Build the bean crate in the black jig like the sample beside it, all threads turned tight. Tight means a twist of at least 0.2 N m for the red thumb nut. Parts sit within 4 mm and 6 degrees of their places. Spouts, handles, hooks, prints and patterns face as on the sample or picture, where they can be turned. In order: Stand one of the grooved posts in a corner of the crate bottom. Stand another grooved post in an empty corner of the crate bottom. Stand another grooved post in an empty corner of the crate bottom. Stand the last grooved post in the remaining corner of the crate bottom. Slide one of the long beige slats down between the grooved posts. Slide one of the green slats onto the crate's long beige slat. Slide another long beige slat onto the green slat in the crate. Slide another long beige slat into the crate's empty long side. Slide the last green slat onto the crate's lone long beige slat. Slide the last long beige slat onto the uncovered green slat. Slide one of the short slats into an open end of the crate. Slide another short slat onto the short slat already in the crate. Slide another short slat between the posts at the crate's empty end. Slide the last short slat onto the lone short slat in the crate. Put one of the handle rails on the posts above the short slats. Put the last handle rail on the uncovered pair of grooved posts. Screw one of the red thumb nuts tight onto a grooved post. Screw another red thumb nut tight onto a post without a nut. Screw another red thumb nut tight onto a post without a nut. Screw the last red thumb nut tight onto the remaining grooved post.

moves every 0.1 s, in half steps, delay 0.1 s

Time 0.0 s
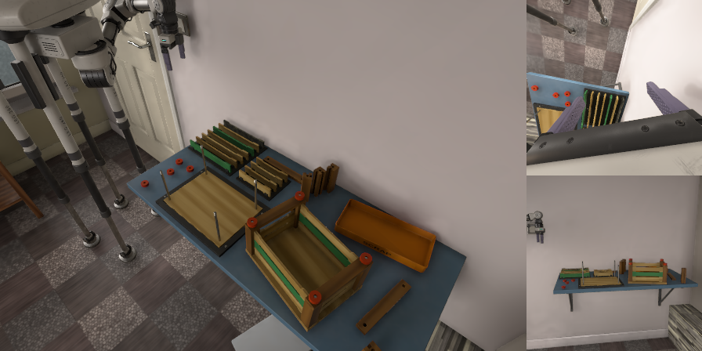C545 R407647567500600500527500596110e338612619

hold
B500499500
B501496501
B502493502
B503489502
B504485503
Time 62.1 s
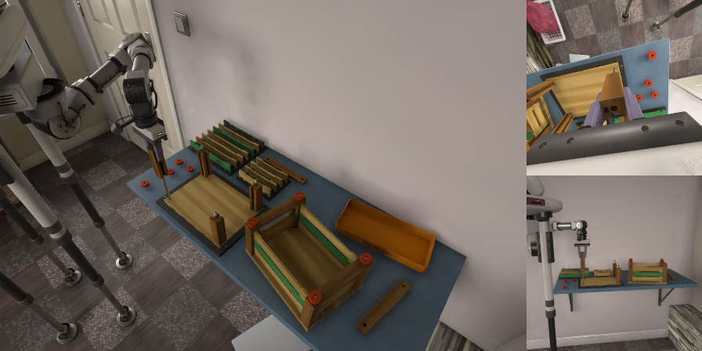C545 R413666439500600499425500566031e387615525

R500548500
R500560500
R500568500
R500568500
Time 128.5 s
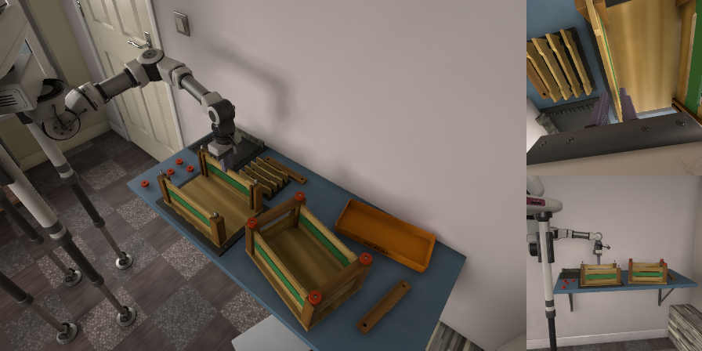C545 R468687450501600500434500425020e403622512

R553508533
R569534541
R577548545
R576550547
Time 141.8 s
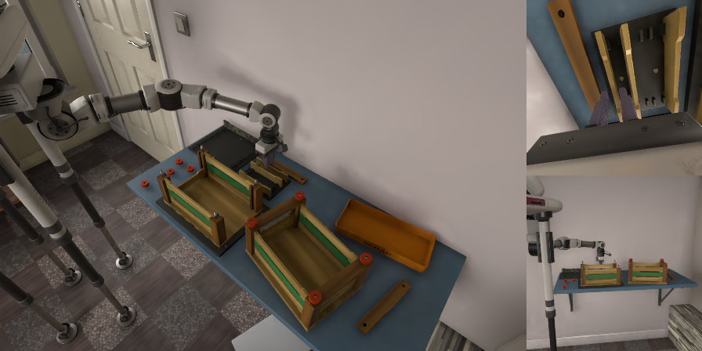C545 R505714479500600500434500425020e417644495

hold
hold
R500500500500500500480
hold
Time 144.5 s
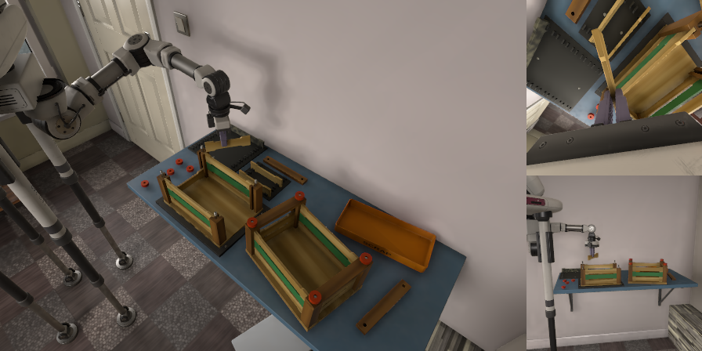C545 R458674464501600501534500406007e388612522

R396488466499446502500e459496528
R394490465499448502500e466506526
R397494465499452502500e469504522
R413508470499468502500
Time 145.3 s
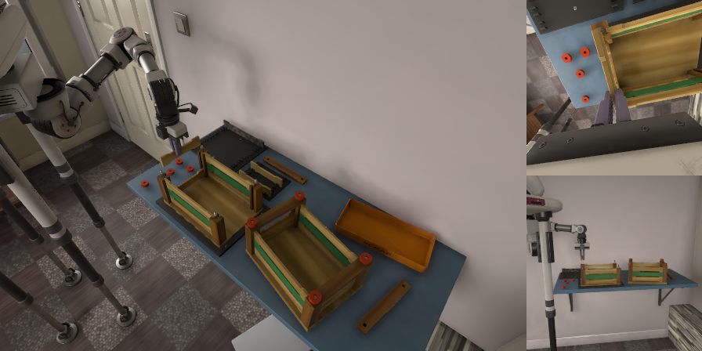C545 R425676453500600501575500434007e379613529

R500522500
R502510501
hold
hold
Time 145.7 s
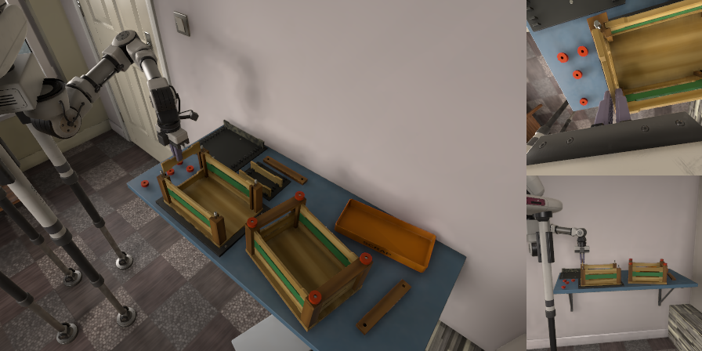C545 R425681453500600500575500434007e379615530

hold
R501502498
R501506498500498500500
R503510497
R501512498
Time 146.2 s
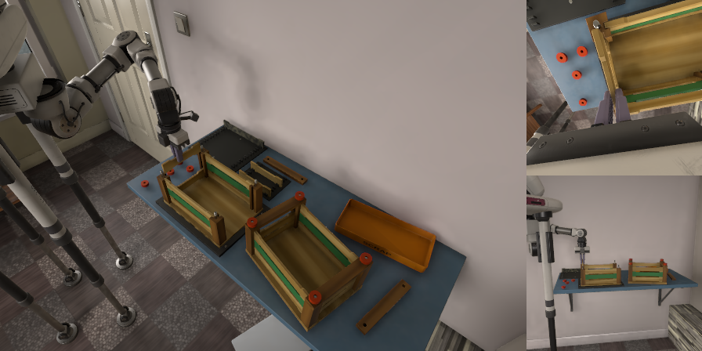C545 R425682452500600500576500434007e380615529

R501512498
R500512500
R500510500
hold
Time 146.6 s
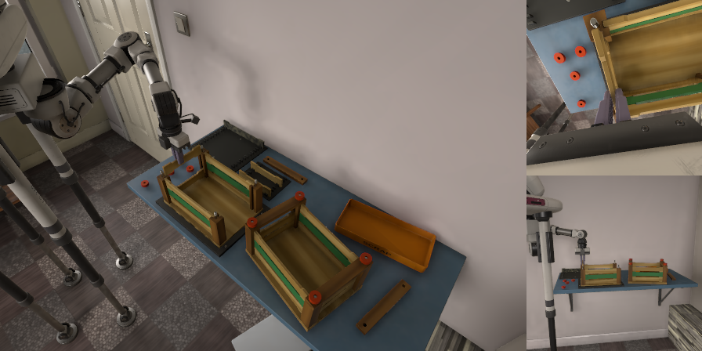C545 R425684452500600500575500434007e380616529

hold
R500500500
hold
R500504500
R500516500
R500534500
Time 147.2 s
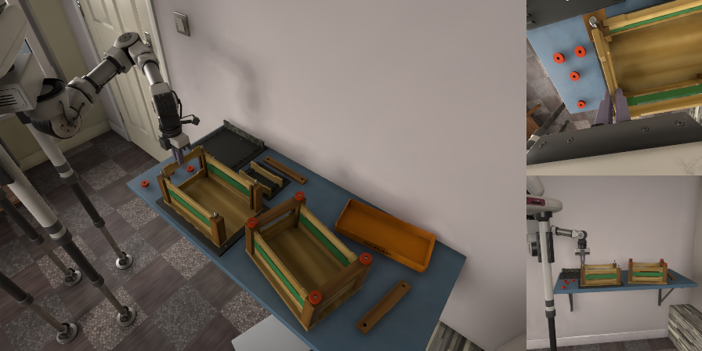C545 R425686452500600500575500434007e381616529

R500554500
R500564500
R500564500
R500556500
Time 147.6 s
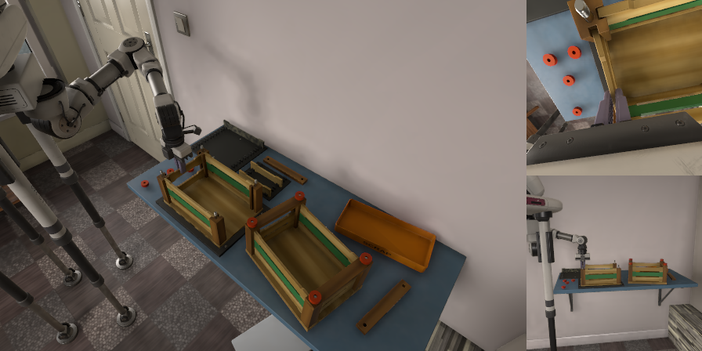C545 R425698452500600500575500434007e383622529

R499538502
R499520502
R500508500
hold
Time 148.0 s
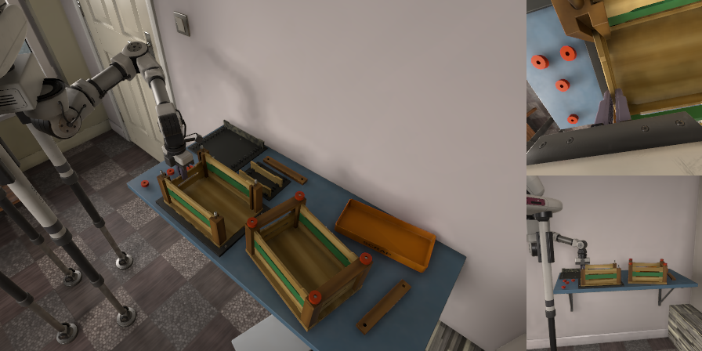C545 R425703452500600500575500434007e384624529

hold
R500500500
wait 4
R500500500500500500513
hold
hold
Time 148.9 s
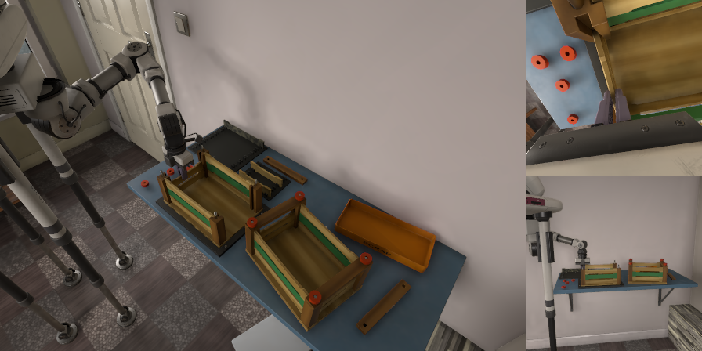C545 R425703452500600500575500434007e384624529

hold
hold
hold
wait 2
R500486500
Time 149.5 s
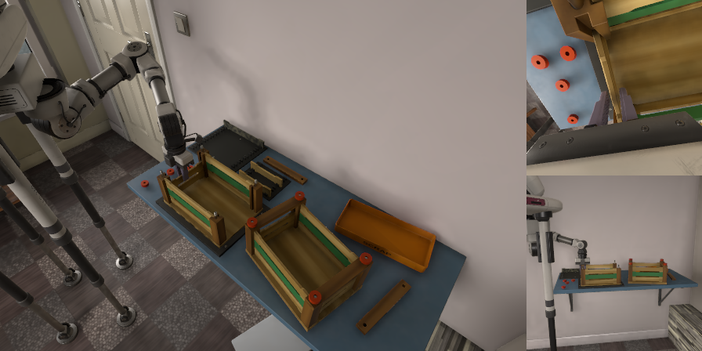C545 R425703452500600500575500434020e384624529

R503466500
R513440503500504500500
R529424508500514500500
R557428516500532500500
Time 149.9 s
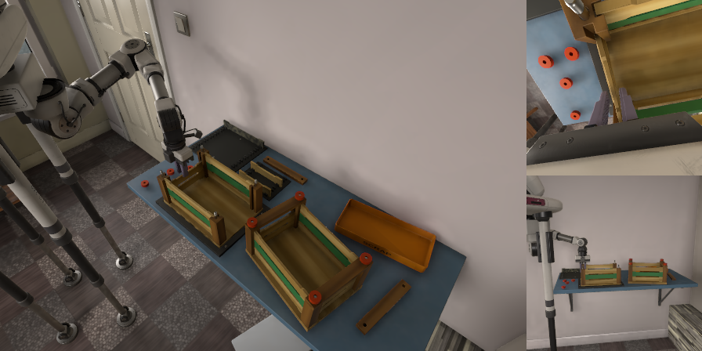C545 R427694453500600500574500433020e382619529

R582444520500548500500
R598462526500558500500
R604476528500562500500
R605484527500562500500
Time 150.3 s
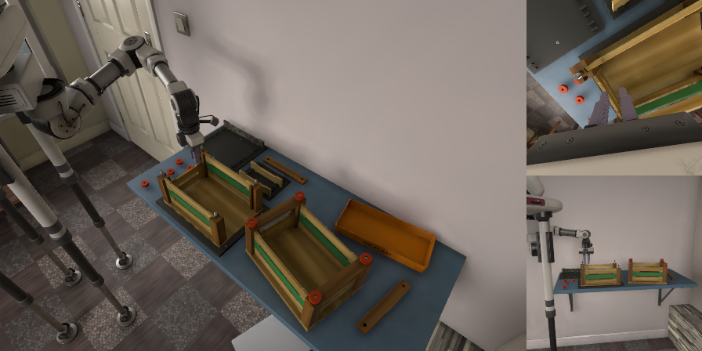C545 R444683458500600500546500411020e388620526

R606492528501562498500
R608498529501562498500
R608502529501562498500
R608508529501562498500
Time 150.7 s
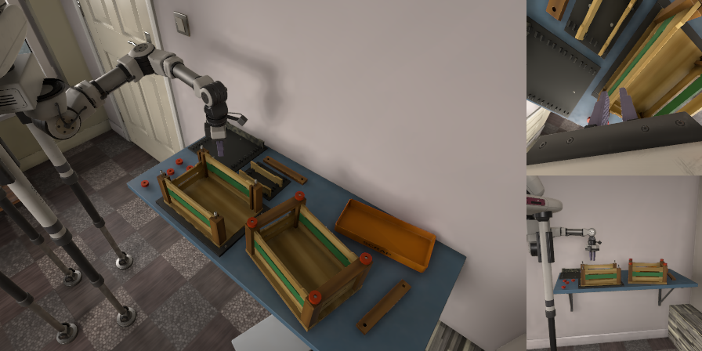C545 R467681463500600500503500400020e398624518

R606514528501562498500
R604528528501564498500
R598542526501562496500
R582562523501556496500
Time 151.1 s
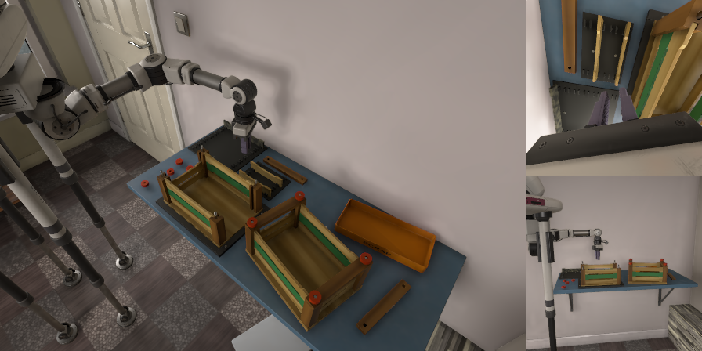C545 R488685469499600500459499409020e409630507

R563572518501548498500
R536566509501530498500
R516550503501514498500
R504526501
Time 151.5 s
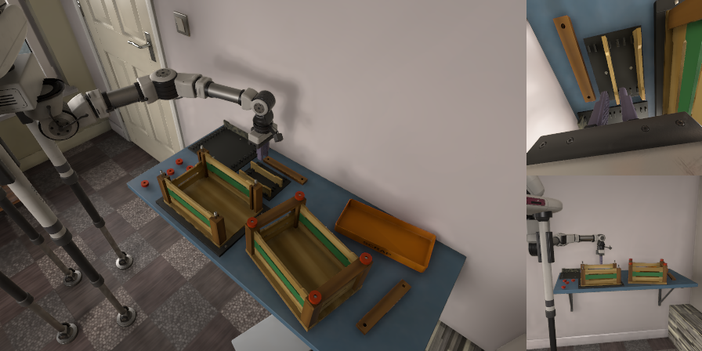C545 R499698472500600499435500424020e414638500

hold
R500502500
hold
hold
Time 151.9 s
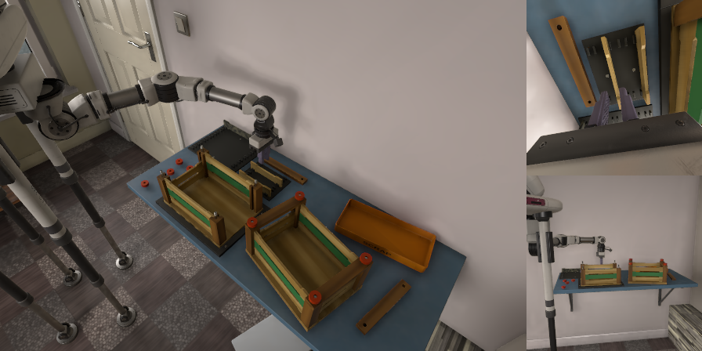C545 R500700472500600500434500425020e414638500

hold
R500516500
R498534499
R498554499
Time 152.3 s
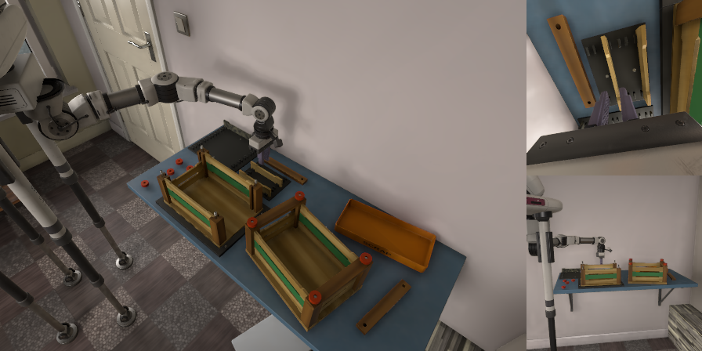C545 R499704472500600500434500425020e414640500

R498564499
R500556500
R499538502
R500516500
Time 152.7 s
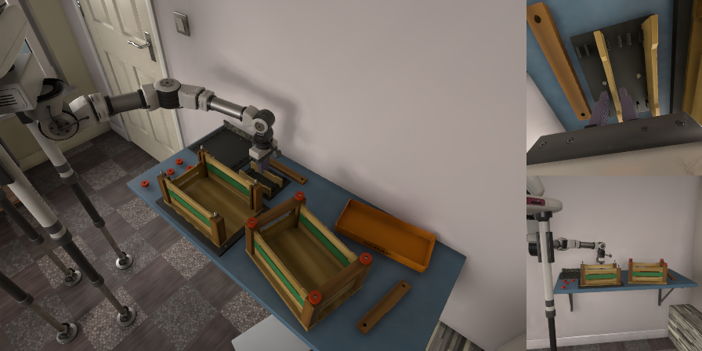C545 R499715472500600500434500425020e414645500

hold
hold
R500500500500500500480
hold
hold
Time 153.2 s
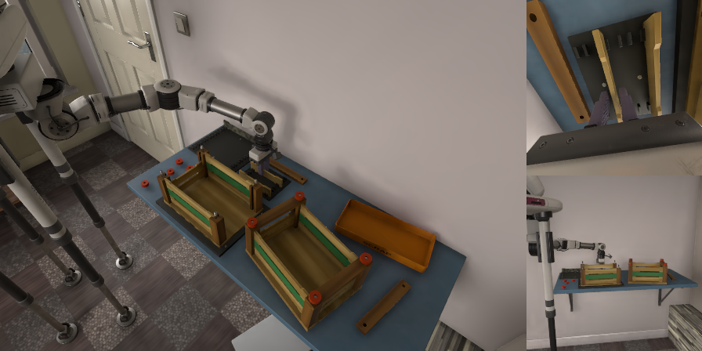C545 R499715472500600500434500425015e414646500

hold
hold
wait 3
R500486500
R500466500
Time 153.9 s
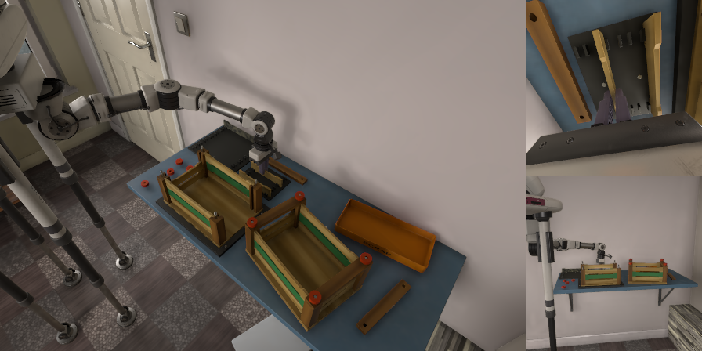C545 R499715472500600500434500425007e414645500

R498434499500504500500
R498410496500510500500
R496396486500530500500
R493394474500550500500
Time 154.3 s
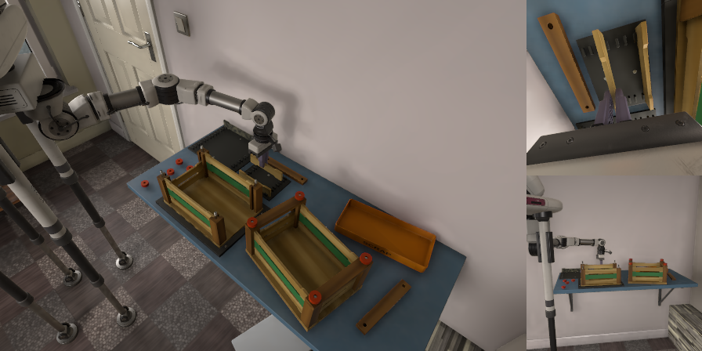C545 R499700472501600500430501428007e414637501

R486400457500564500500
R482408444500570500500
R476422426502570501500
R473438413502570501500
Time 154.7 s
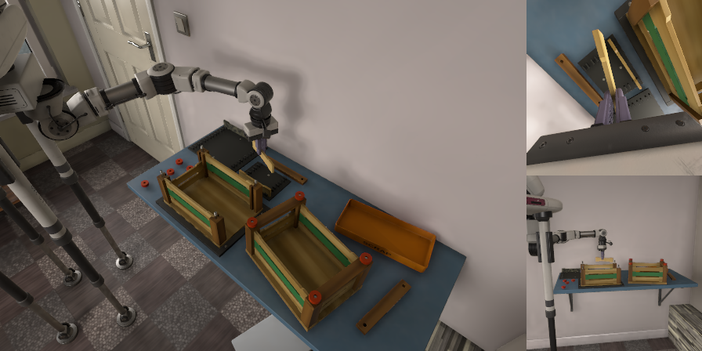C545 R496680462501600500405501468007e414627498

R468458404499570502500
R467474398499570502500
R464486396500570500500
R465492391500570500500
